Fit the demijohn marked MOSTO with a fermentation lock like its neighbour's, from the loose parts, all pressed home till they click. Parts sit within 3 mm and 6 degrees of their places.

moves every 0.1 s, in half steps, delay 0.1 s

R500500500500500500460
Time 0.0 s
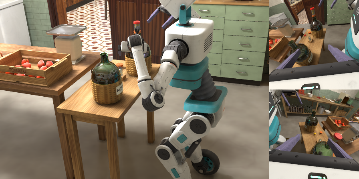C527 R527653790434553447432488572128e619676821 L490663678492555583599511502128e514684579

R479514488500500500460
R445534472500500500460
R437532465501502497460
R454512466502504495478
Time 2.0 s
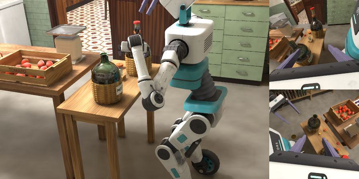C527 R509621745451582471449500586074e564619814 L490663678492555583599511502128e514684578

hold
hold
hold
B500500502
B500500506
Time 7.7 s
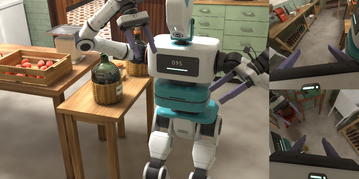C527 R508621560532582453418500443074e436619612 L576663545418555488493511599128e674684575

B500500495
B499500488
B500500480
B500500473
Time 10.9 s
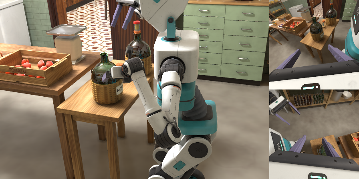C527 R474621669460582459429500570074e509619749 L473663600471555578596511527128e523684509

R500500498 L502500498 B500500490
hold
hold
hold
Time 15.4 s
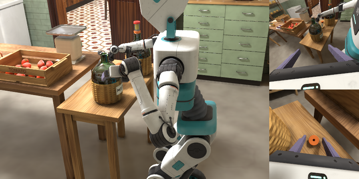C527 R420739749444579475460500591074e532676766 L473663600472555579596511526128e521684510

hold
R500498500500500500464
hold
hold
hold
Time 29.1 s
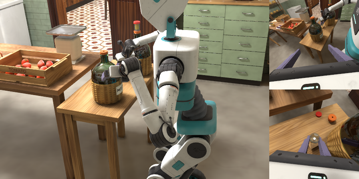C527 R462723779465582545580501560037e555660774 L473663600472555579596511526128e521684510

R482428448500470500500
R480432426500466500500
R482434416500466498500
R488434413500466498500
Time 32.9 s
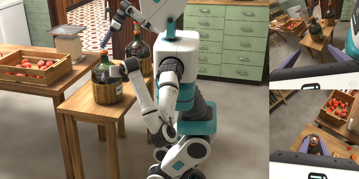C527 R445659707443582498496499600037e517644763 L473663600472555579596511526128e521684510

R500512500
R500524500
R500528500
R502524500
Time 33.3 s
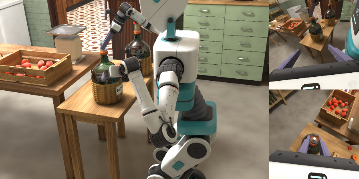C527 R445662707442581498496500600037e518645763 L473663600472555579596511526128e521684510

R502526500500500498500
R500532500
R500532500
hold
hold
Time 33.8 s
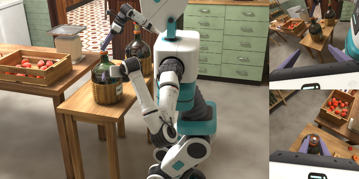C527 R445662707441581498497500600037e518646764 L473663600472555579596511526128e521684510

R500520500e505498503
R500510500500500498523e507496505
R500506500e502500502
hold
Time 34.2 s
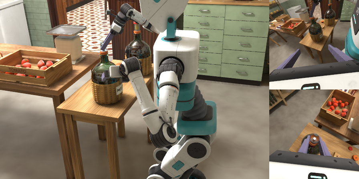C527 R445663707442582498497500600058e518645764 L473663600472555579596511526128e521684510

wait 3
R500500500
hold
hold
R518496501
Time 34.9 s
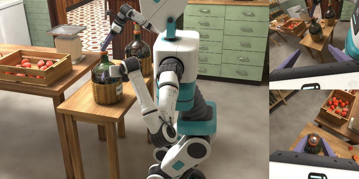C527 R445663707442581498497500600060e519645764 L473663600472555579596511526128e521684510

R541492501
R559490501
R565494508500498500500
R547500534500488500500
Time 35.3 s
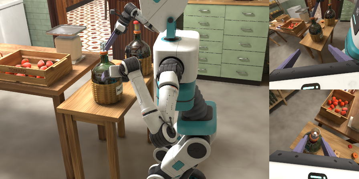C527 R456661708441581498496500600060e525645767 L473663600472555579596511526128e521684510

R525510560500476498491
R501522583500468498500
R485530592500464500500
R474542592502462500500
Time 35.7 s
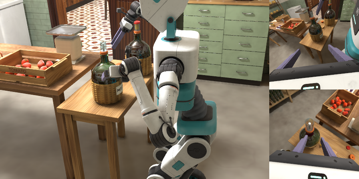C527 R458665724444581485474500597051e546651774 L473663600472555579596511526128e521684510

R471552587502464500500
R472566577502464500500
R474578566502464500500
R479592551500464500500
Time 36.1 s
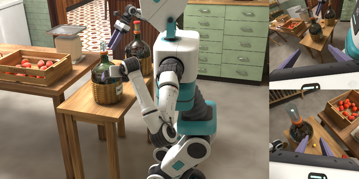C527 R452677739450582472452500587051e552654775 L473663600472555579596511526128e521684510

R484600532500464502500
R490606514502464502500
R496610501502464502500e483520497
R500610490502470500500
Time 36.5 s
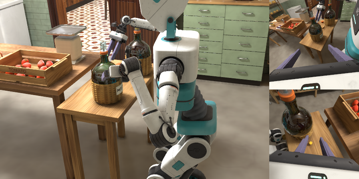C527 R449699745459582459429500571051e550659774 L473663600472555579596511526128e521684510

R503606481502478500500
R503594481
R501576486
R502554491
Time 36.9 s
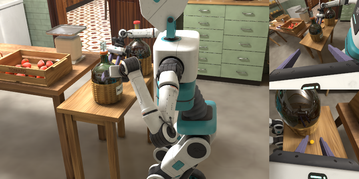C527 R450721742465582454421500561051e548664773 L473663600472555579596511526128e521684510

R501536496500500500500
R502518498
hold
R500500500
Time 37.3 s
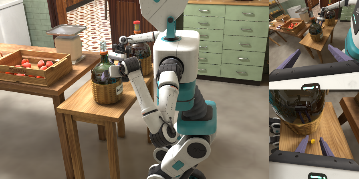C527 R450728741465582454420500561051e548666773 L473663600472555579596511526128e521684510

hold
hold
hold
R502518498
R502536498
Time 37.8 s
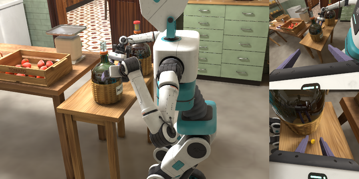C527 R450729741465582455421500561051e548666773 L473663600472555579596511526128e521684510

R502538498
R500526500
R500516500
R500510500
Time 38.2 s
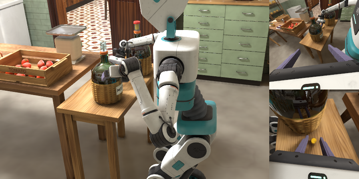C527 R450736740465582454420500561051e548668772 L473663600472555579596511526128e521684510

R500506500
hold
hold
R500500500500500500464
hold
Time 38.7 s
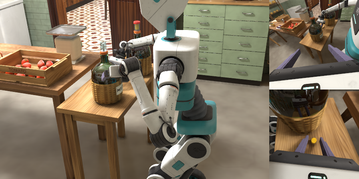C527 R450736740465582454421500561051e548668772 L473663600472555579596511526128e521684510

hold
hold
hold
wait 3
R500484500
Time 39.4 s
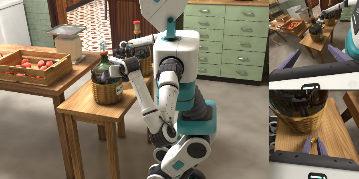C527 R450736740465582454421500561024e548668772 L473663600472555579596511526128e521684510

R500464502
R498432511
R497406517
R497390519500508500500
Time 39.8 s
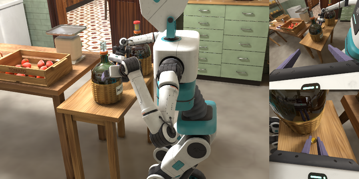C527 R450723742465582455421499561024e549665773 L473663600472555579596511526128e521684510

R497390517500514500500
R500390512500520500500
R502390502500524498500
R506390489500526500500
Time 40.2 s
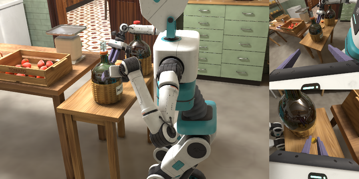C527 R450701745460582460429499570024e551658774 L473663601472555579596511526128e521684510

R510392478498526500500
R515396469498526500500
R515400459500526500500e488476500
R515404450500526500500e476476500
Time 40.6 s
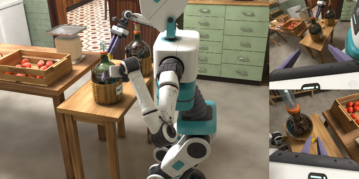C527 R452678739452582468444499583024e551653774 L473663601472555579596511526128e521684510

R516406446498526498500e462478495
R518410442498526498500e448476491
R517412436500526500500e441466489
R516416432500526500500
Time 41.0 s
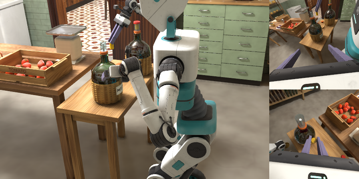C527 R456657727447582479462500593024e541647773 L473663601472555579596511526128e521684510

R514420432500524498500
R509432437498522498500
R502446447498518500500e456442472
R493464463500510500500e476450478
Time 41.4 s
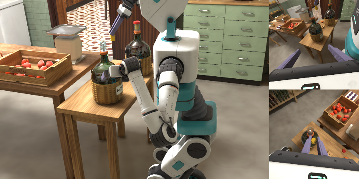C527 R459641713444582488479500598024e526635766 L473663600472555579596511526128e521684510

R489478476e487468486
R490492488e495486493
R495498497
hold
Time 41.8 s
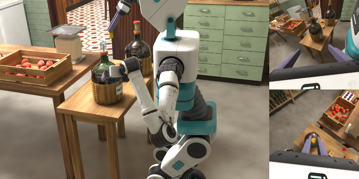C527 R457637709444582490482500598024e525631764 L473663600472555579596511526128e521684510

hold
hold
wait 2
R475502497
R450504491
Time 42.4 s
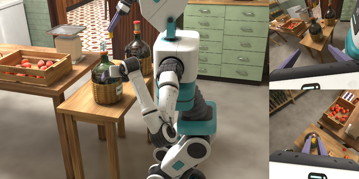C527 R455637709444582490482500598024e523631764 L473663601472555579596511526128e521684510

R443508490498502502500
R456508492
R475510497500500502500
R487512496
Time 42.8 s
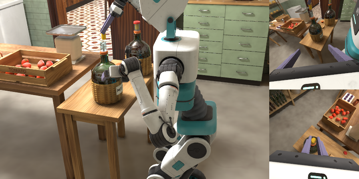C527 R446639707443582490482500598024e518631761 L473663600472555579596511526128e521684510

R494518499
R500524500
R500532502
R500536500
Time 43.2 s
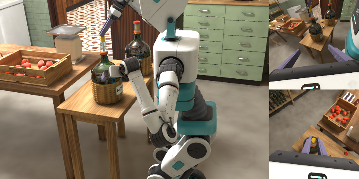C527 R445644707443582490482500598024e519634762 L473663600472555579596511526128e521684510

R500530500
R500520500
R500510500
hold
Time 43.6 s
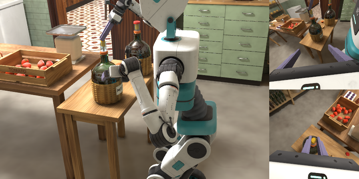C527 R445649707443582490482500598024e520636763 L473663600472555579596511526128e521684510

hold
R502500500500500500510
R500500500500500500505
R500500500
hold
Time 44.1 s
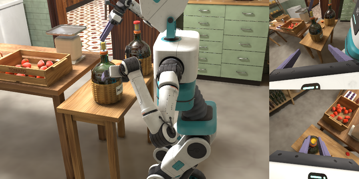C527 R445649707443582490482500598034e520636763 L473663600472555579596511526128e521684510

hold
hold
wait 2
R508486500
R516472507500502500500
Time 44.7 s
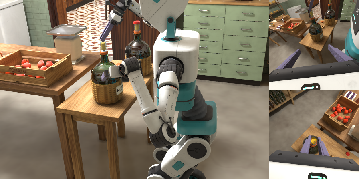C527 R446648707443582490482500598029e520636763 L473663600472555579596511526128e521684510

R520464531500512500500
R517464560500524500500
R502482589500532500500
R483504607500538502540
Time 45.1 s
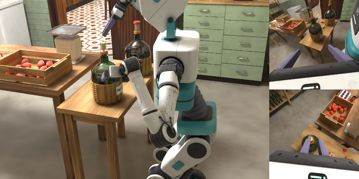C527 R448641719442581499498500600029e524634765 L473663600472555579596511526128e521684510

R474526613502538502540
R475540608502538502540
R479550604502538502528e527520515
R480558599502538502500e525522514
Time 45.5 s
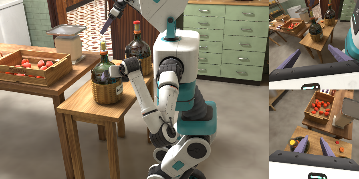C527 R444648740443581514523500597072e530638769 L473663600472555579596511526128e521684510

R483562597502538502500e520522510
R485566596500538502500
R487568594500538502500
R488572590502538502500
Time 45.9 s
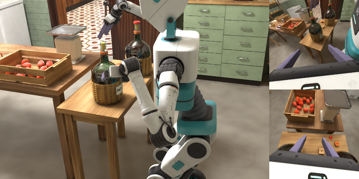C527 R439664764450581532553500585072e534644771 L473663600472555579596511526128e521684510

R490574587502538502500
R494574587502538502500
R496576586502538502500
R495578582500538502500
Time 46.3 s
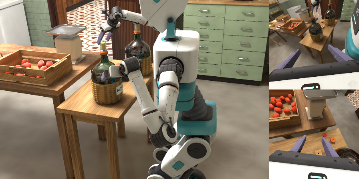C527 R438680783461580546575499566072e533649771 L473663600472555579596511526128e521684510

R495580580500536502500
R496582578502536502500
R496584576502538502500
R497584574502536502500
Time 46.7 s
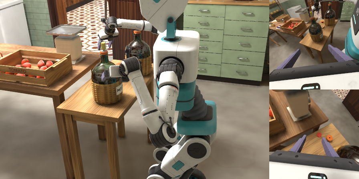C527 R437699800475579555591500542072e528654769 L473663600472555579596511526128e521684510

R497586572502532502500e464522482
R497586572500526502500
R496588568500514502500
R495588562
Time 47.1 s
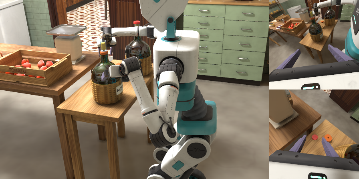C527 R436715815485579559597500525072e520660765 L473663600472555579596511526128e521684510

R495580550
R494566536
R496550521
R496536511
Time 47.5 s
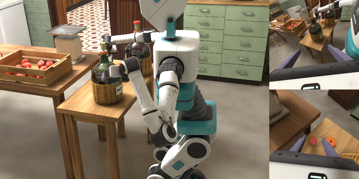C527 R436733825485579560597500524072e516666761 L473663600472555579596511526128e521684510

R496518503
hold
hold
R500500500
